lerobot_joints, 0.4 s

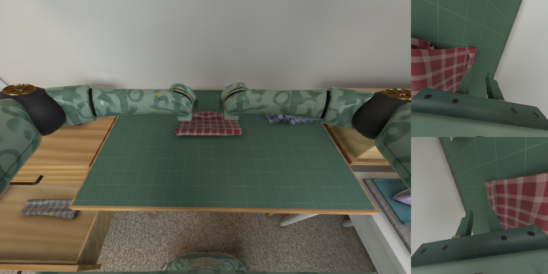R joints 93 23 -100 88 57 -77 16, 668 -88 868, 71 0 -70, -70 0 -71, 30. L joints 94 20 -102 87 58 -76 17, 666 71 866, 71 -1 -70, 70 -1 71, 30. Torso joints 254. Base. Head 0 52. Camera 177 0 1282, 62 0 -78, 0 -100 0
{"right_j1.pos": 92.9, "right_j2.pos": 22.5, "right_j3.pos": -99.8, "right_j4.pos": 88.4, "right_j5.pos": 57.3, "right_j6.pos": -76.8, "right_j7.pos": 15.5, "right_grip.pos": 27, "left_j1.pos": 94.2, "left_j2.pos": 20.0, "left_j3.pos": -102.0, "left_j4.pos": 87.3, "left_j5.pos": 58.1, "left_j6.pos": -76.1, "left_j7.pos": 16.6, "left_grip.pos": 27, "t1.pos": 254.0, "forward.pos": 0.0, "left.pos": 0.0, "turn_left.pos": 0.0, "pan.pos": 0.1, "tilt.pos": 51.6}

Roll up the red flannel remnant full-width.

{"right_j1.pos": 96.8, "right_j2.pos": 22.5, "right_j3.pos": -97.2, "right_j4.pos": 87.7, "right_j5.pos": 80.9, "right_j6.pos": -83.1, "right_j7.pos": 7.7, "right_grip.pos": 31, "left_j1.pos": 98.0, "left_j2.pos": 20.1, "left_j3.pos": -99.3, "left_j4.pos": 86.8, "left_j5.pos": 81.6, "left_j6.pos": -82.1, "left_j7.pos": 8.3, "left_grip.pos": 31, "t1.pos": 253.9, "forward.pos": 0.0, "left.pos": 0.0, "turn_left.pos": 0.0, "pan.pos": 0.1, "tilt.pos": 51.7}
